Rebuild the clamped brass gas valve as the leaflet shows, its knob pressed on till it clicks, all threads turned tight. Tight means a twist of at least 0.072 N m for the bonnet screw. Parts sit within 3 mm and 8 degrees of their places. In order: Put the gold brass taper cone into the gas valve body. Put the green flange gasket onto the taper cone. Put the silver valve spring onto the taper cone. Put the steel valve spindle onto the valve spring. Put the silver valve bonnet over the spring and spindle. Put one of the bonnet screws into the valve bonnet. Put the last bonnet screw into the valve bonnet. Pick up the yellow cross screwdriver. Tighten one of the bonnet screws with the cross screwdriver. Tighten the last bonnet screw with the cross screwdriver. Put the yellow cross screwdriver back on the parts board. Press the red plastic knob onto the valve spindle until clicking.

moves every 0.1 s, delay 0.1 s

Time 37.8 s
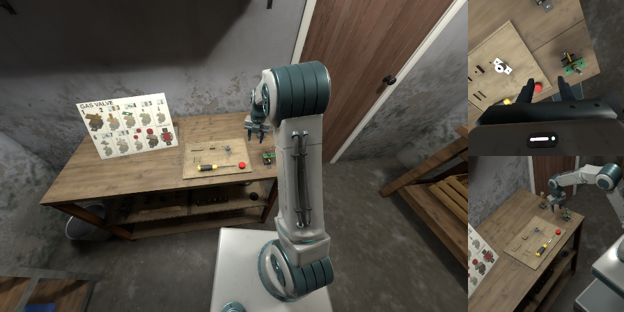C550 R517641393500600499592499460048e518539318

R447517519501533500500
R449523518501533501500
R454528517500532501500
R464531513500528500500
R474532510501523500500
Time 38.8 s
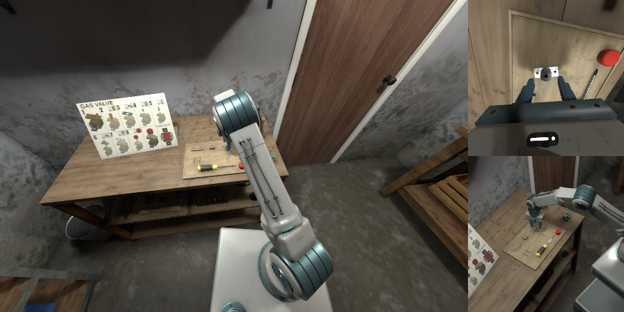C550 R486661404500600500539500408048e498558329

hold
hold
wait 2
R501505500
R501509500
R502514500
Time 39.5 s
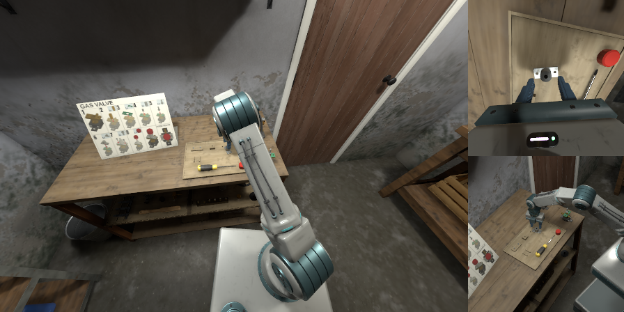C550 R487662404500600500539500408048e498559330

R501514501
R501512500
R500509500
hold
hold
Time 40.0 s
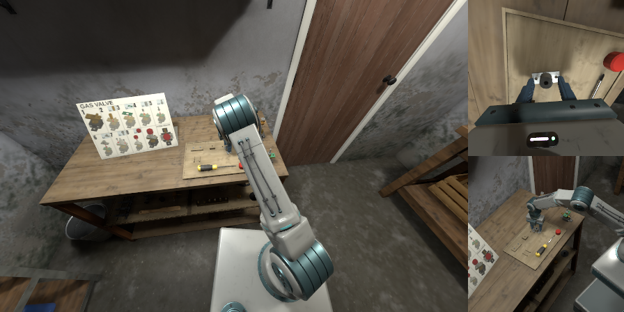C550 R487668404500600500539500408048e498561332

hold
R500500500500500500460
R500500500500500500460
R500500500500500500460
R500499500500500500490
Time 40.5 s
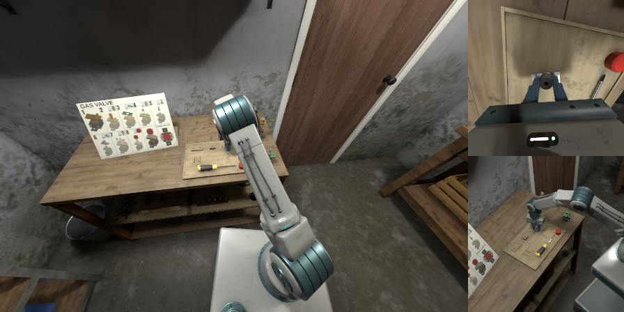C550 R487668404500600500539500408026e498561331

R500499500500500500490
R500500500500500500490
R500500500
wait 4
R502487499500498500500
R504474498500494500500
R511460496500486500500
R520456493500479500500
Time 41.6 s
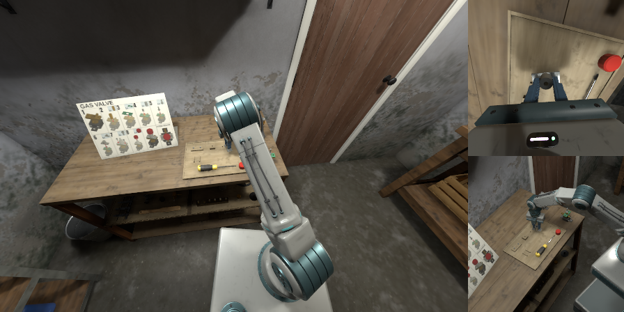C550 R489659404500600500547500412026e500556329

R532456489500473500500
R542462485499470500500
R548470482499469500500
R552476482499468500500
R554481481500468500500
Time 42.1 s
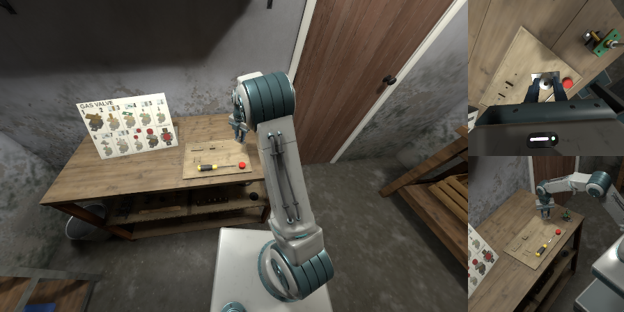C550 R506642397500600500581500441026e512543321

R555484480500468500500
R556490479499468500500e527484483
R555496480499468499500
R548504483499472499500
R539509486500476500500
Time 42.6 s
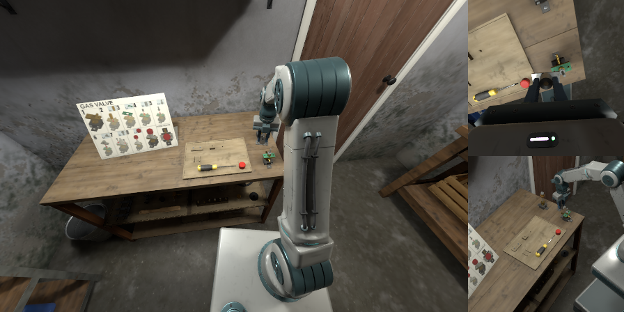C550 R533637388500600500600500493026e528534313

R525512491500484500500
R513510496500491500500
R504506499
hold
hold
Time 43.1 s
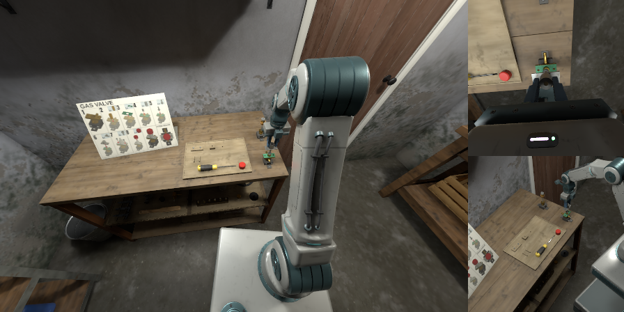C550 R543641385500600500599500513026e534533312

hold
hold
R500502500
R500505499
R500509499500499500500
R500511499
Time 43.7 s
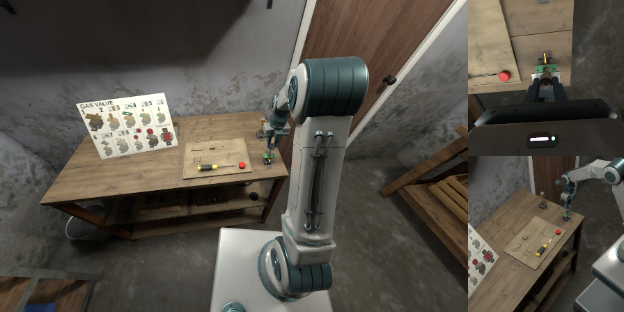C550 R542643384500600500599500513026e534533313

R500513500
R500513501
R500512501
R500511500
R500509499
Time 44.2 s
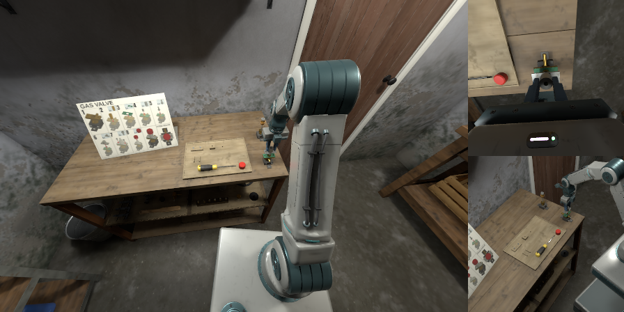C550 R543649385500600500599500513026e534535316

R500506500
hold
hold
hold
R500501500
R500503500
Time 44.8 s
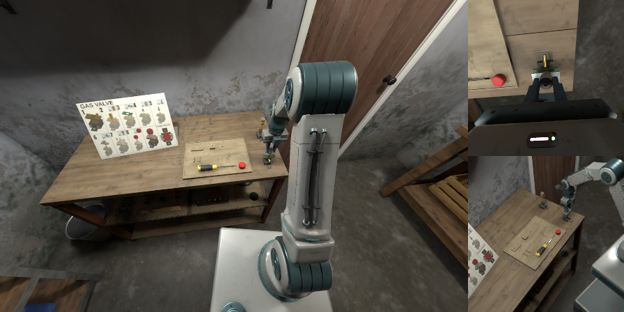C550 R543651385500600500599500513026e534536317

R500505500
R500506499
R500507500
R500507500
R500505501
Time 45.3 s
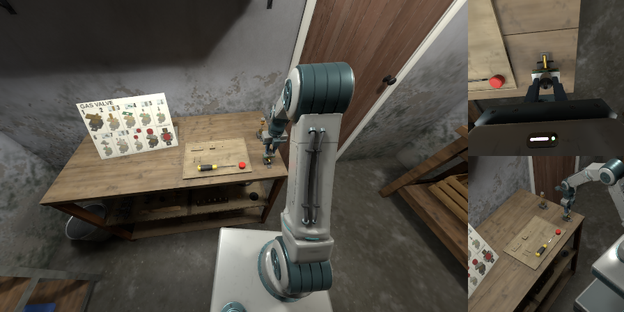C550 R543654385500600500599500513026e534537319

R500504501
hold
hold
hold
hold
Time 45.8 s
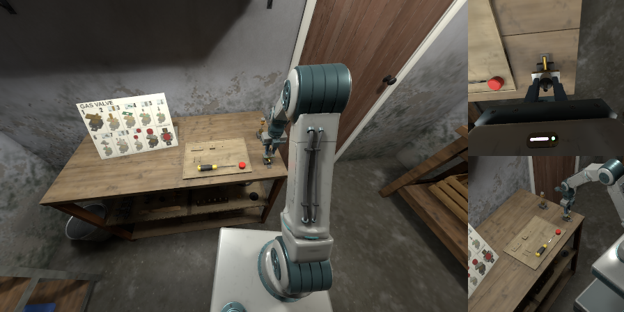C550 R543655385500600500599500513026e534538320

R500501500
hold
R500501499500500500518
R500501500
hold
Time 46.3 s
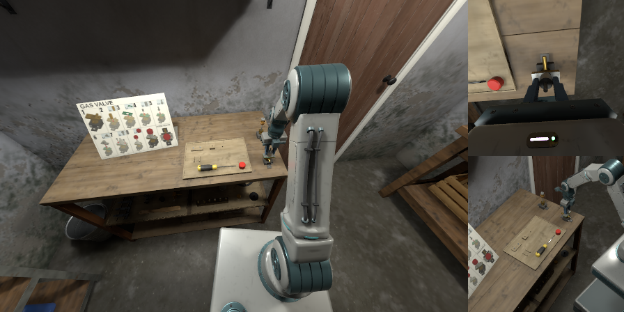C550 R543656385500600500599500513044e534538320

hold
R500498500
R499488499
R497476500500499500480
R490467502500495500500
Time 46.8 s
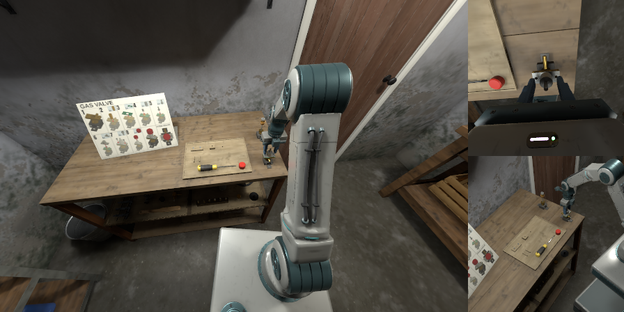C550 R542651385500600500599500514039e534536317

R481466504500490500500
R466473508500484500500
R455483510500480500500
R447493513500477500500
R445499514500476500500
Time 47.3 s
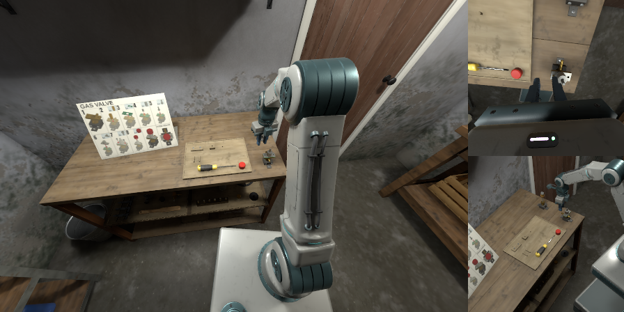C550 R525640389500600500591500540024e529534314

R443502513500476500500
R443503513500475500500
R443505513500475500500
R444506514500475500500
R444508513500476500500
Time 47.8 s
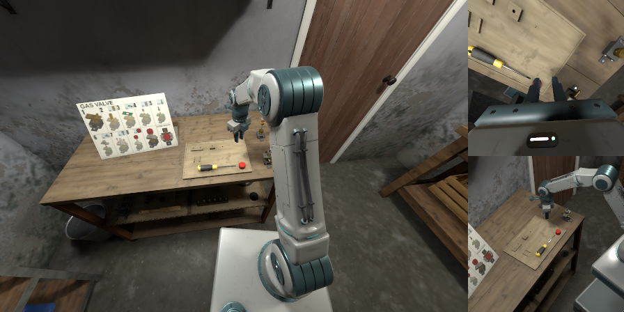C550 R496642395500600500566500575024e520541322

R444509513500476500500
R444511513500476500500
R444512513500475500500
R446514513500475500500
R447517513500476501500
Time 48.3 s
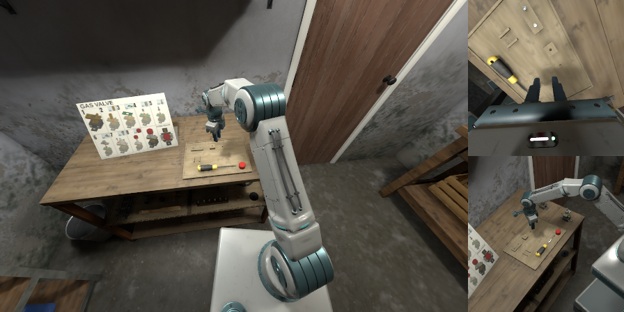C550 R468647402501600499529500596024e509555332

R449522512501476501500
R453526511501477500500
R462529508500479500500
R473529507500483500500
R486522504501489501500
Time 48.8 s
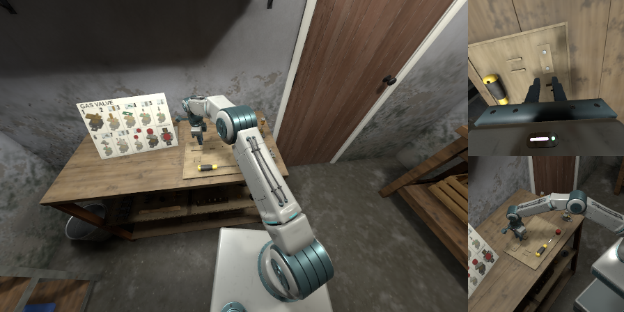C550 R447660406501600499492501600024e497574340

R494513502501495501500
R499506500
hold
R500500500500500500500
hold
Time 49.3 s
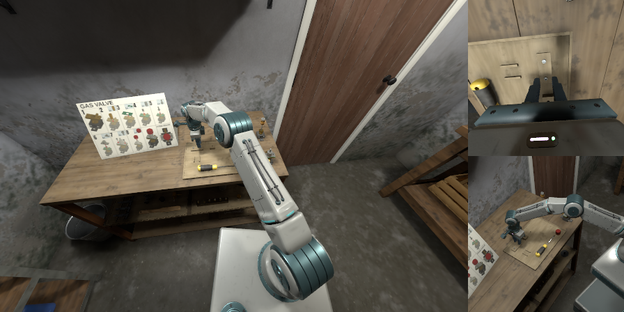C550 R446664407500600500487500599024e496577341

hold
hold
R500503499
R499506499
R499509500
R499509500
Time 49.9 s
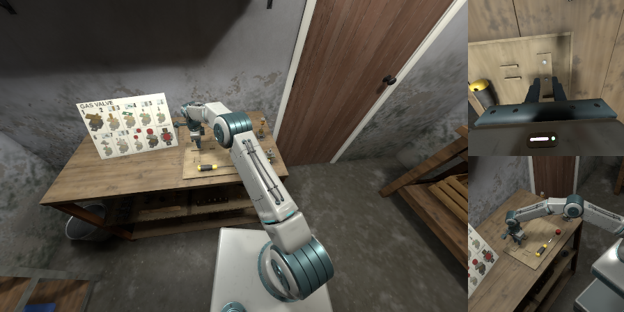C550 R445666407500600500487500599024e496578341

R500508500
R500506500
hold
hold
hold
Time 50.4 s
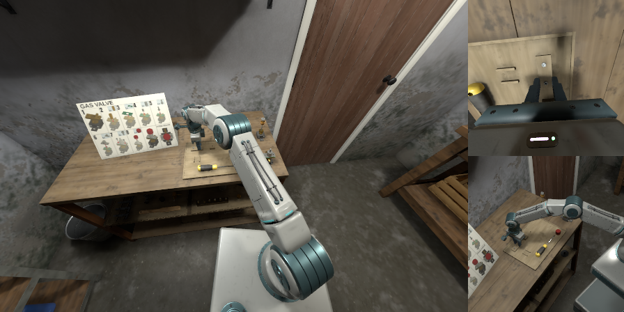C550 R445668407500600500487500599024e495579341

R501500499500500500476
hold
hold
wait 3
R500496500
R500492500
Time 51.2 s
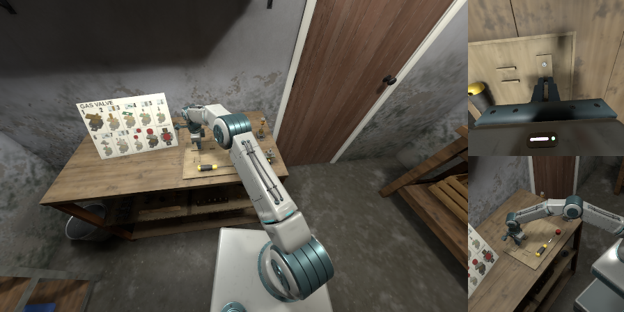C550 R445668407500600500487500599008e495579341

R500484500
R502476499
R508466498
R517459495
R530460492
